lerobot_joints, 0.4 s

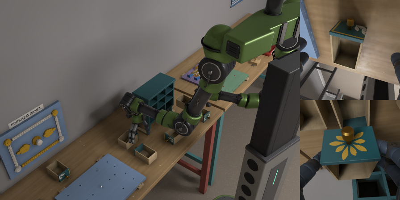R joints -45 -5 105 -50 -96 -53, 460 -18 151, 51 12 -85, -22 97 0, 64, tips 0 -41 145, 12 41 147, -12 41 147. L joints 22 13 82 25 -111 95, 452 368 106, -34 18 -92, 23 -94 -26, 123, tips 0 71 146, 12 -70 147, -12 -70 147. Torso joints 816. Base. Camera -674 1073 1375, 65 -45 -61, -58 -81 -2
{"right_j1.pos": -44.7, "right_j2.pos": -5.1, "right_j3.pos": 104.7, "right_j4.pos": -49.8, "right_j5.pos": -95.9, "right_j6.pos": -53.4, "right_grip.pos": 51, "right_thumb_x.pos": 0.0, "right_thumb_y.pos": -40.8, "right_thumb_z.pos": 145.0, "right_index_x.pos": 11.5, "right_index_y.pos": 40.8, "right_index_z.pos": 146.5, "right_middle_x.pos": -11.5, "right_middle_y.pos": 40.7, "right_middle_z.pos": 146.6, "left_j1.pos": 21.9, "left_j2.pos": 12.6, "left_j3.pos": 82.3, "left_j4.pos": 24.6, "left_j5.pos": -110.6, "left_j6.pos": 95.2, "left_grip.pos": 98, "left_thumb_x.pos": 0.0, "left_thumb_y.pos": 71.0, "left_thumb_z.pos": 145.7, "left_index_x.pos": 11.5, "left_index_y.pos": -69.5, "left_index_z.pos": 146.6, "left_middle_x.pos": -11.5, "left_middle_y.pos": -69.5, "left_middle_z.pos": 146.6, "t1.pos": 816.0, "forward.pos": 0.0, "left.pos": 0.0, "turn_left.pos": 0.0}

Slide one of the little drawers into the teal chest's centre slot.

{"right_j1.pos": -56.7, "right_j2.pos": 1.0, "right_j3.pos": 102.9, "right_j4.pos": -50.6, "right_j5.pos": -105.1, "right_j6.pos": -51.9, "right_grip.pos": 39, "right_thumb_x.pos": 0.0, "right_thumb_y.pos": -16.2, "right_thumb_z.pos": 139.3, "right_index_x.pos": 11.5, "right_index_y.pos": 19.1, "right_index_z.pos": 142.7, "right_middle_x.pos": -11.5, "right_middle_y.pos": 19.0, "right_middle_z.pos": 142.8, "left_j1.pos": 21.8, "left_j2.pos": 12.6, "left_j3.pos": 82.2, "left_j4.pos": 24.6, "left_j5.pos": -110.6, "left_j6.pos": 95.3, "left_grip.pos": 98, "left_thumb_x.pos": 0.0, "left_thumb_y.pos": 71.0, "left_thumb_z.pos": 146.0, "left_index_x.pos": 11.5, "left_index_y.pos": -69.6, "left_index_z.pos": 146.2, "left_middle_x.pos": -11.5, "left_middle_y.pos": -69.6, "left_middle_z.pos": 146.2, "t1.pos": 816.0, "forward.pos": 0.0, "left.pos": 0.0, "turn_left.pos": 0.0}
